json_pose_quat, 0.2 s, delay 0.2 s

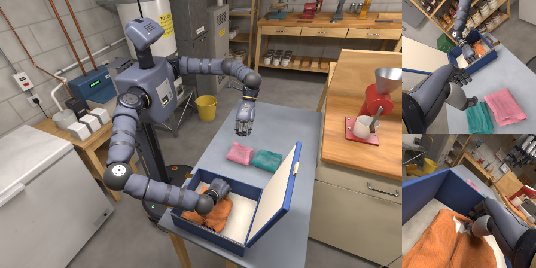R 483 -297 33, 4 32 -95, 12 94 32, 0, tips 17 43 122, 20 57 125, 4 55 124, -13 52 122, -27 54 109. L 535 -77 242, 0 7 -100, 9 99 7, 42, tips 15 -18 124, 21 -75 126, 4 -75 125, -12 -75 122, -27 -78 109. Base. Camera 661 -824 854, -31 70 -64, 94 34 -9
{"right": {"position": [0.483, -0.297, 0.033], "rotation": [0.010, 0.060, 0.985, 0.161], "gripper": 0.000, "thumb": [0.017, 0.043, 0.122], "index": [0.020, 0.057, 0.125], "middle": [0.004, 0.055, 0.124], "ring": [-0.013, 0.052, 0.122], "little": [-0.027, 0.054, 0.109]}, "left": {"position": [0.535, -0.077, 0.242], "rotation": [0.001, 0.045, 0.998, 0.036], "gripper": 0.042, "thumb": [0.015, -0.018, 0.124], "index": [0.021, -0.075, 0.126], "middle": [0.004, -0.075, 0.125], "ring": [-0.012, -0.075, 0.122], "little": [-0.027, -0.078, 0.109]}, "base": [0.000, 0.000, 0.000]}

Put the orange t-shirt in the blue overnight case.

{"right": {"position": [0.481, -0.300, 0.034], "rotation": [0.008, 0.061, 0.988, 0.144], "gripper": 0.017, "thumb": [0.014, 0.029, 0.125], "index": [0.021, 0.063, 0.125], "middle": [0.004, 0.063, 0.126], "ring": [-0.013, 0.063, 0.122], "little": [-0.028, 0.064, 0.109]}, "left": {"position": [0.534, -0.077, 0.242], "thumb": [0.015, -0.019, 0.124], "little": [-0.027, -0.077, 0.109]}}
